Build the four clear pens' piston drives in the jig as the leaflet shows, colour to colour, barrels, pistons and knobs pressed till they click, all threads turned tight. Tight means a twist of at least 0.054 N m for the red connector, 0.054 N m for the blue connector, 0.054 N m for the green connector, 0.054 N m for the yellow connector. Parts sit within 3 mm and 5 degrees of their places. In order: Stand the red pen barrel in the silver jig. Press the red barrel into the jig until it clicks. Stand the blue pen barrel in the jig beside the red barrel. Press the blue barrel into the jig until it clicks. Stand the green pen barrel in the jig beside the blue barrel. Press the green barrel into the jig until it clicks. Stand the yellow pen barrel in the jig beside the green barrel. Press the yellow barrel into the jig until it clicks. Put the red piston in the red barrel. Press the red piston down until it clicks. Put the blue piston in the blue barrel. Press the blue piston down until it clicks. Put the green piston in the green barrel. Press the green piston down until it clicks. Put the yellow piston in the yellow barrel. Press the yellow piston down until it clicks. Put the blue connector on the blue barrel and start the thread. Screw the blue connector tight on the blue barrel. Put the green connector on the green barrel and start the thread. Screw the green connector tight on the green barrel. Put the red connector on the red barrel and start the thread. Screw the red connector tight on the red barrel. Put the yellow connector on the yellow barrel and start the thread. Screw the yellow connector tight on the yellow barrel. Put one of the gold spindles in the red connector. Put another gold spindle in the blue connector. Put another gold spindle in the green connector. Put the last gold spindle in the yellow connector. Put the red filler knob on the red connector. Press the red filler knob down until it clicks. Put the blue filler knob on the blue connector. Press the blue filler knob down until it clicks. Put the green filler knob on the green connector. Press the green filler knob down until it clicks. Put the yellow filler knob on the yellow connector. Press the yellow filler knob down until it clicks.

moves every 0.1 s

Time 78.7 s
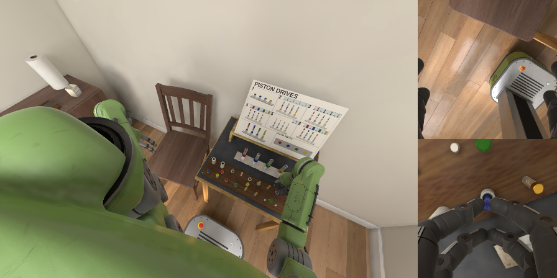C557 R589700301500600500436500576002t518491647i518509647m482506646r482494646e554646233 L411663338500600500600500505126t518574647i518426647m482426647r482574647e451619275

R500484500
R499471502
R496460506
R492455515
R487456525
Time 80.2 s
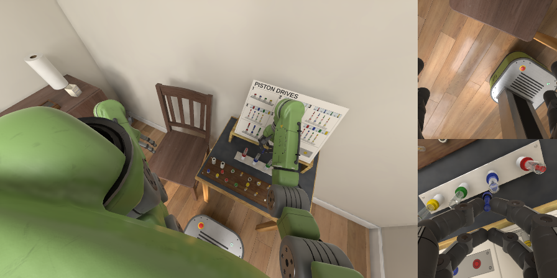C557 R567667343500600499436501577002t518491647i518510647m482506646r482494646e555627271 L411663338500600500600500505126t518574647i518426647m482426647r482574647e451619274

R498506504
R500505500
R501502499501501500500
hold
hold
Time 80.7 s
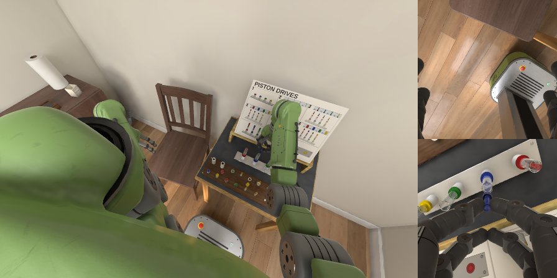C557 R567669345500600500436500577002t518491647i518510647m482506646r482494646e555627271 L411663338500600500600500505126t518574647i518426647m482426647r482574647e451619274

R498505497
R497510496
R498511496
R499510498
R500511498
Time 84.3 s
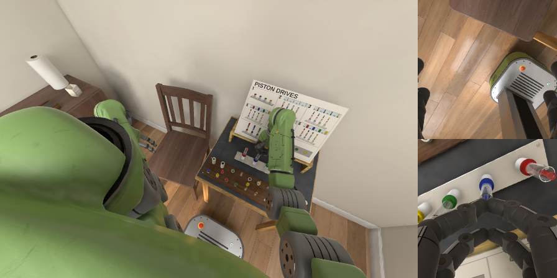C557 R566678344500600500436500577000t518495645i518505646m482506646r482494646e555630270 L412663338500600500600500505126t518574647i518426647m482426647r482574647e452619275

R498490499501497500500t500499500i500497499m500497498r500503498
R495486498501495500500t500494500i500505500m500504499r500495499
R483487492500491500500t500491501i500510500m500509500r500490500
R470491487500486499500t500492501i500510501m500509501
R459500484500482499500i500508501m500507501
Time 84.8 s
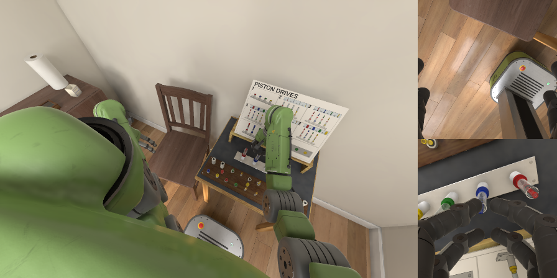C557 R560673342500600500428500570006t518488646i518510646m482511646r482489646e551631267 L411663338500600500600500505126t518574647i518426647m482426647r482574647e451619274

R453509483500480500500
R453519483500479501500
R457527483499479501500
R465533486499479500500
R474535490500479500500
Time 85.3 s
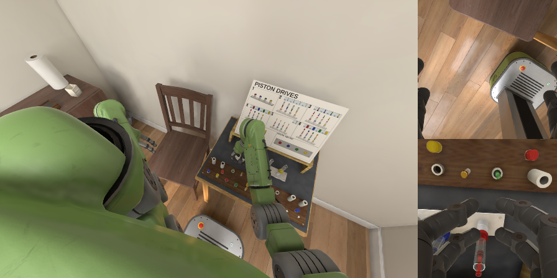C557 R536684333501600500406501535016t518484647i518516647m482516647r482484646e543637258 L412663338500600500600500505126t518574647i518426647m482426647r482574647e452619274

R483532494501482501500
R490527496501485501500
R496520498501489501500
R499514499500493501500
R500509499500496500500
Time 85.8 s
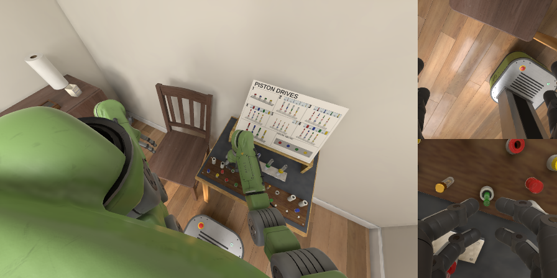C557 R530697332500600500401500510016t518484647i518516647m482516647r482484646e541640256 L412663338500600500600500505126t518574647i518426647m482426647r482574647e452619274

R501505499
R501502499
R500500498
hold
hold
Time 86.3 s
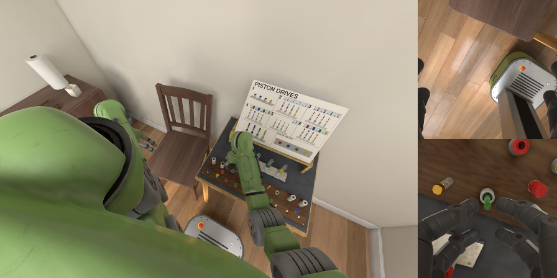C557 R530699332500600500400500509016t518484647i518516647m482516647r482484646e541640255 L412663338500600500600500505126t518574647i518426647m482426647r482574647e452619274

hold
R501501499
R501502500t500503500i500497500m500497500r500502500
Rt500505500i500494500m500495500r500505500
R500500499t500505500
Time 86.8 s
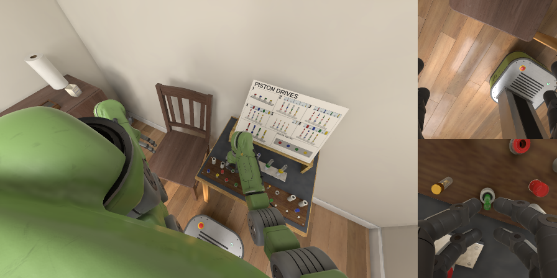C557 R531700332500600500400500509009t518488647i518513647m482513647r482487647e541640256 L412663338500600500600500505126t518574647i518426647m482426647r482574647e452619274

Rt500505500i500494500m500495500r500505500
Rt500505500i500494500m500495500r500505500
Rt500505500i500494500m500495500r500505500
Rt500500499i500499499m500495500r500505500
Rt500503499i500495498m500498499r500501499
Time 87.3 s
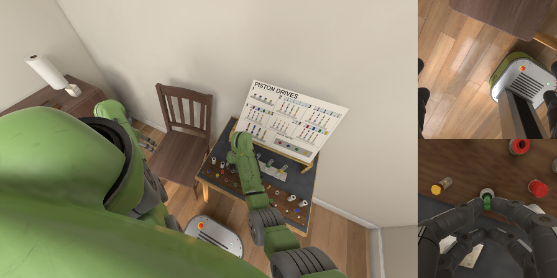C557 R530700332500600500400500509004t518490647i518510648m482507647r482493647e541640256 L412663338500600500600500505126t518574647i518426647m482426647r482574647e452619274

Rt500506497i500491496m500495497r500505497
hold
hold
hold
R501493499
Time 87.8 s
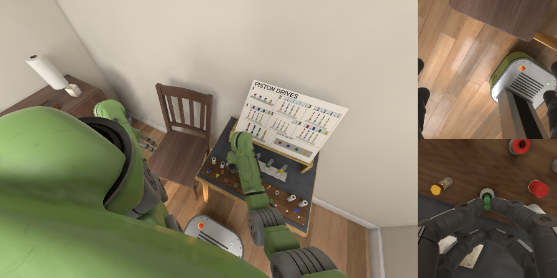C557 R530700332500600500400500509002t518491647i518509647m482506646r482494646e541640256 L412663338500600500600500505126t518574647i518426647m482426647r482574647e452619274

R501484499
R503471499
R508461500
R518455502
R529455502
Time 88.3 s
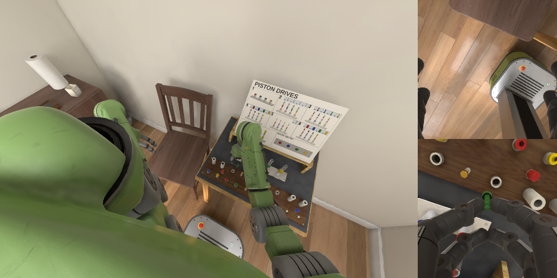C557 R534684333500600501400500509002t518491647i518509647m482506646r482494646e542638257 L412663338500600500600500505126t518574647i518426647m482426647r482574647e452619274

R538460503
R544467504
R549474505
R551479506
R550485506
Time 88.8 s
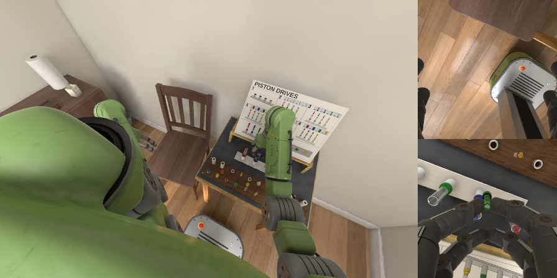C557 R560667336500600500400500509002t518491647i518509647m482506646r482494646e551631263 L412663338500600500600500505126t518574647i518426647m482426647r482574647e451619274

R548491505
R541497503
R532501502
R521504501
R513506500
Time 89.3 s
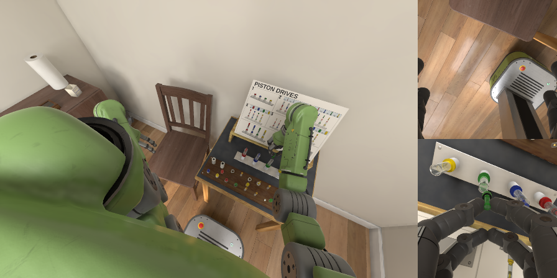C557 R577667338500600500400500509002t518491647i518509647m482506646r482494646e559627267 L411663338500600500600500505126t518574647i518426647m482426647r482574647e451619274

R507506499
R503505499
hold
hold
hold
R498505497
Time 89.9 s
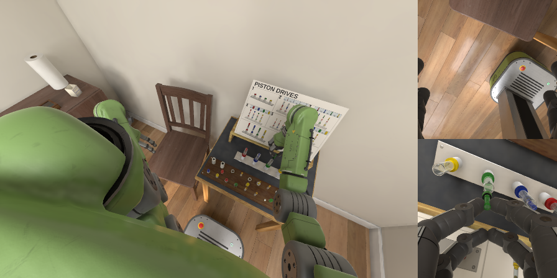C557 R579669338500600500400500509002t518491647i518509647m482506646r482494646e559628267 L411663338500600500600500505126t518574647i518426647m482426647r482574647e451619274

R497510496
R498511497
R500510498
R501511499
R501512498
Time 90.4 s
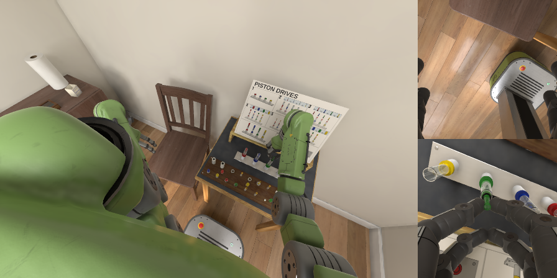C557 R578675337500600500400500509002t518491647i518509647m482506646r482494646e559631265 L411663338500600500600500505126t518574647i518426647m482426647r482574647e451619274

R500511498
R500509498t500504498i500494498m500497499r500503499
R501505499t500501500i500498500m500499500r500501500
R500503499t500499500i500501500m500501500r500499500
Rt500499500i500501500m500501500r500499500
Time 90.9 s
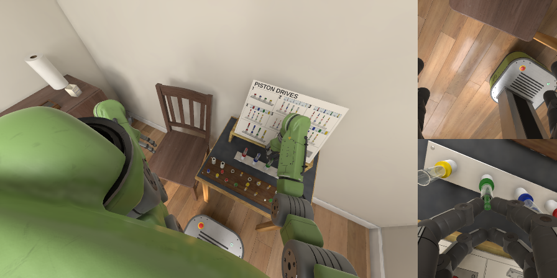C557 R578679337500600500400500509004t518490647i518510648m482507646r482493646e559632264 L411663338500600500600500505126t518574647i518426647m482426647r482574647e451619274

Rt500498500i500502500m500502500r500498500
Rt500497500i500502500m500503500r500497500
R501500498t500495500i500505499m500506500r500494500
Ri500504499
Rm500505500
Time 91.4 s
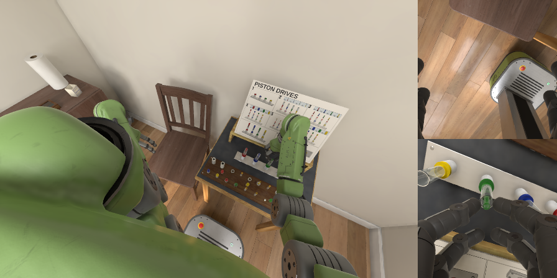C557 R578680337500600500400500509013t518485647i518514647m482512646r482488646e559632264 L411663338500600500600500505126t518574647i518426647m482426647r482574647e451619274

R500498499i500501500r500497501
R500496499m500502501
R500493499t500504500i500496500m500498501r500501501
R500492499t500507499i500494499m500496500r500505500
R500493499i500494500m500495500
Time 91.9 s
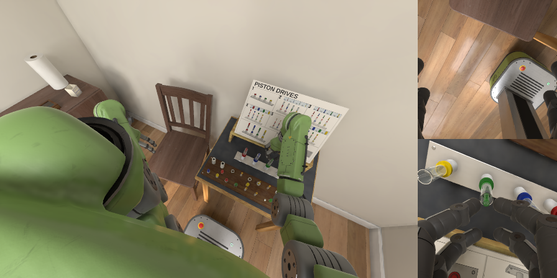C557 R578677337500600500400500509009t518488647i518513647m482513647r482487647e559631264 L411663338500600500600500505126t518574647i518426647m482426647r482574647e451619274

R501495499t500506500i500494500m500495500r500506500
R501498499t500505500i500495500m500495500r500505500
R500503498t500504500i500494500m500495500r500505500
R500506498t500501499i500498499m500498499r500502499
R500507498t500511494i500483491m500484492r500516492
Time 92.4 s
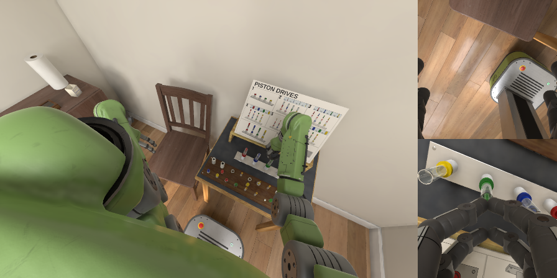C557 R578677337500600500400500509000t518494647i518507647m482507647r482493647e559631264 L411663338500600500600500505126t518574647i518426647m482426647r482574647e451619274

R501508497t500506497i500490495m500491496r500509496
R501508497
R501509497t500506498i500491496m500491496r500509496
Ri500490496m500491496
Rt500504499i500491497m500493497r500508497
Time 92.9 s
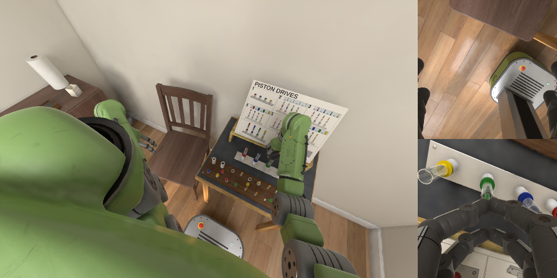C557 R579678338501600500400501509000t518497645i518507646m482506646r482494646e559632265 L412664338500600500600500505126t518574647i518426647m482426647r482574647e452619275

Re498498494
Ri500489496
hold
hold
R499502497
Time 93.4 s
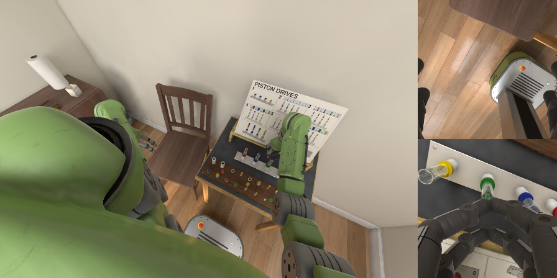C557 R579678338501600500400501509000t518497645i518508647m482506646r482494646e559631265 L412663338500600500600500505126t518574647i518426647m482426647r482574647e452619275

R499495498i500489496
R499490498t500501500i500494497m500497498r500503498
R498486496t500494500i500503499m500504499r500496499
R492485485t500490500i500509500m500509500r500490500
R485487475t500490501m500509501
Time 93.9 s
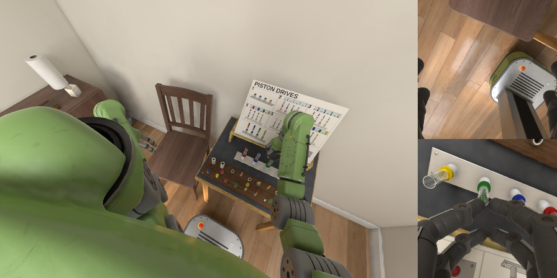C557 R575672333500600500400500509006t518488646i518511646m482511646r482489646e558631262 L411663338500600500600500505126t518574647i518426647m482426647r482574647e451619274

R480497467t500494501
R477508463
R478523465t500499500e487517465
R482534471e490517466
R487539479
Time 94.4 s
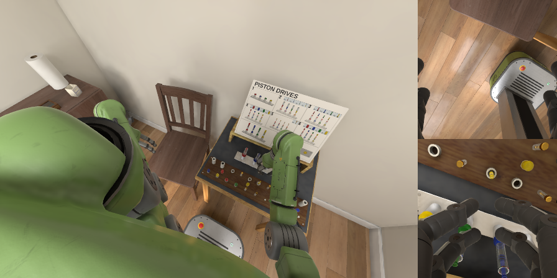C557 R566680319500600500400500509015t518484647i518516647m482516647r482485646e552639245 L411663338500600500600500505126t518574647i518426647m482426647r482574647e451619275

R492539487
R496533493
R498526496
R499518498
R500513498
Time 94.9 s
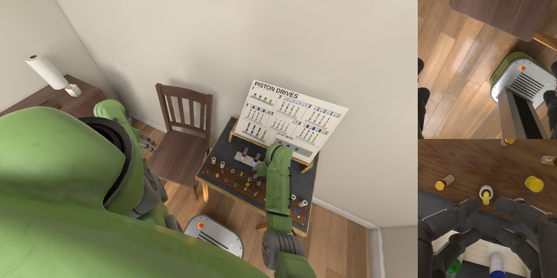C557 R563696315500600500400500509015t518484647i518516647m482516647r482485646e550643240 L411663338500600500600500505126t518574647i518426647m482426647r482574647e451619274

R500508499
R501505499
R501502499
hold
hold
R500501499
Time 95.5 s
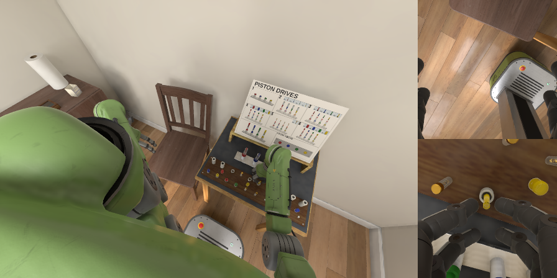C557 R563699315500600500400500509015t518484647i518516647m482516647r482485646e550644239 L411663338500600500600500505126t518574647i518426647m482426647r482574647e451619274

R501502498t500503500i500497500m500497500r500502500
Rt500506500i500495500m500495500r500505500
Ri500495500m500495500
Rt500506500i500495500m500495500r500505500
Rt500506500i500495500m500495500r500505500
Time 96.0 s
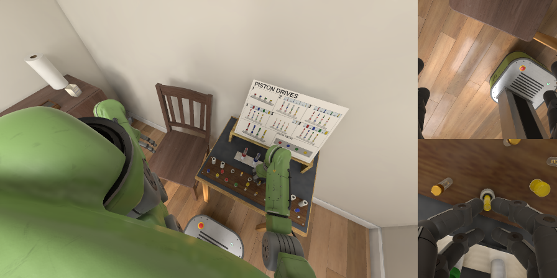C557 R564700315500600500400500509005t518490647i518511647m482511647r482489646e550644239 L411663338500600500600500505126t518574647i518426647m482426647r482574647e451619275

Rt500506500i500494500m500495500r500505500
Rt500500499i500499499m500494500r500505500
R500500499t500503498i500495498m500498499r500502499
Rt500506497i500491496m500495497r500505497
hold
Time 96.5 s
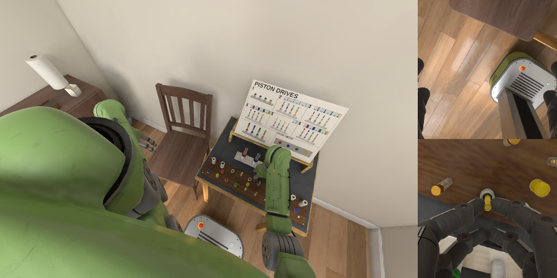C557 R564700315500600500400500509003t518491647i518510647m482507647r482493646e550644239 L411663338500600500600500505126t518574647i518426647m482426647r482574647e451619275

hold
hold
R500493499
R501484499
R503471500
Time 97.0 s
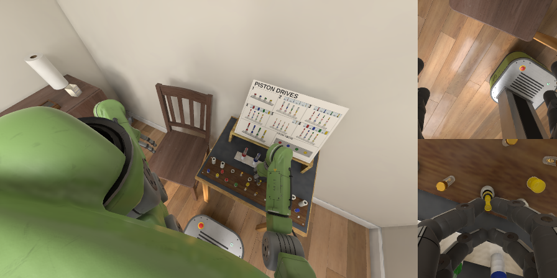C557 R564695315500600500400500509002t518492647i518510647m482506646r482494646e550644239 L411663338500600500600500505126t518574647i518426647m482426647r482574647e451619274

R506460501
R512453505
R520452510
R530457515
R536463517
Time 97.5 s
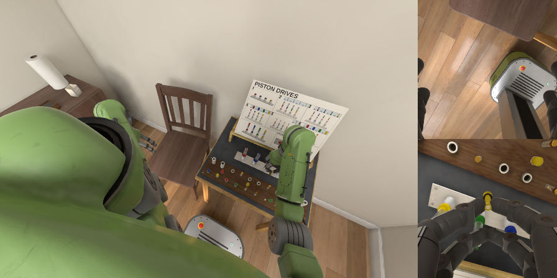C557 R574672320500600500400500509002t518492647i518510647m482506646r482494646e554635248 L412663338500600500600500505126t518574647i518426647m482426647r482574647e452619275

R540472519
R540481519
R535491516
R528498512501500500500
R519504508
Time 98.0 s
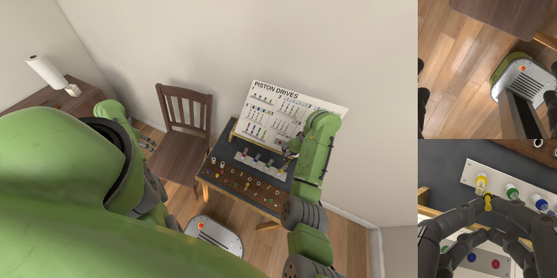C557 R592666329499600500400499509002t518492647i518510647m482506646r482494646e563627260 L411663338500600500600500505126t518574647i518426647m482426647r482574647e451619274

R511507504
R505506501
R502504500
R500502499
hold
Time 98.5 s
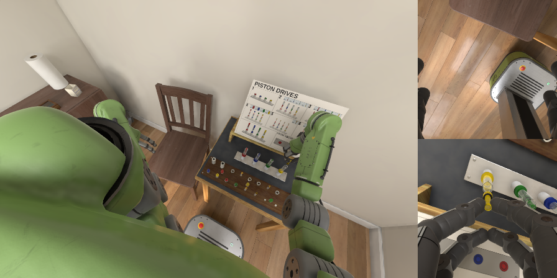C557 R594669330500600500400500509002t518492647i518510647m482506646r482494646e565627262 L411663338500600500600500505126t518574647i518426647m482426647r482574647e451619274

hold
hold
R500505497
R500510495
R500512496
R500511498
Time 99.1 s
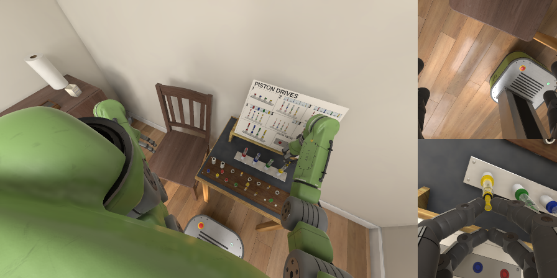C557 R594672329500600500400500509002t518492647i518510647m482506646r482494646e565629260 L411663338500600500600500505126t518574647i518426647m482426647r482574647e451619274

R500511499
R500512499
R500511499
R500509499t500504499i500494498m500497499r500503499
R500505499t500501500i500498500m500499500r500501500
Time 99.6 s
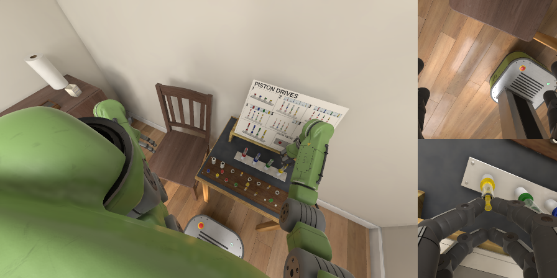C557 R594678329500600500400500509002t518492647i518510647m482506646r482494646e564631259 L411663338500600500600500505126t518574647i518426647m482426647r482574647e451619274

R500503498t500499500i500501500m500501500r500499500
Ri500501500m500501500r500499500
Rt500498499i500502499m500502499r500498499
Rt500497500i500502500m500503500r500497500
Rt500494499i500505499m500506500r500494500
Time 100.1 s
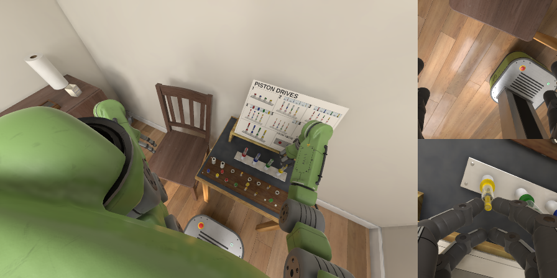C557 R594679329500600500400500509007t518489647i518513647m482509646r482492645e564632259 L411663338500600500600500505126t518574647i518426647m482426647r482574647e451619274

Rt500495500i500503500
Rm500505501r500495501
Rt500499500
R500496499
R500493500t500504500i500496499m500497500r500502500
